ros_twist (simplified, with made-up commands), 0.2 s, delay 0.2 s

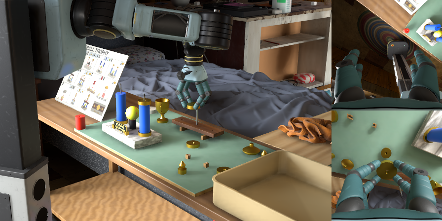R 415 -373 163, 1 0 -100, 25 97 0, 25, tips 19 -20 130, 19 22 131, -19 21 130, -19 -21 131. L 410 236 444, 0 0 -100, 0 -100 0, 112, tips 19 66 131, 19 -66 131, -19 -66 131, -19 66 131. Base. Camera -1089 -791 654, 90 31 -31, 32 -95 0

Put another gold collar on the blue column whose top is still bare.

right_twist: {linear: {x: 0.048, y: 0.228, z: 0.039}, angular: {x: 0.00, y: 0.01, z: -0.07}}
right_gripper: {position: 0.011}
right_thumb: {thumb_x: 0.000, thumb_y: 0.000, thumb_z: 0.000}
right_index: {index_x: 0.000, index_y: 0.000, index_z: 0.000}
right_middle: {middle_x: 0.000, middle_y: 0.000, middle_z: 0.000}
right_ring: {ring_x: 0.000, ring_y: 0.000, ring_z: 0.000}
left_twist: {linear: {x: 0.000, y: 0.000, z: 0.000}, angular: {x: 0.00, y: 0.00, z: 0.00}}
left_gripper: {position: 0.112}
left_thumb: {thumb_x: 0.000, thumb_y: 0.000, thumb_z: 0.000}
left_index: {index_x: 0.000, index_y: 0.000, index_z: 0.000}
left_middle: {middle_x: 0.000, middle_y: 0.000, middle_z: 0.000}
left_ring: {ring_x: 0.000, ring_y: 0.000, ring_z: 0.000}
cmd_vel: {linear: {x: 0.000, y: 0.000}, angular: {z: 0.00}}
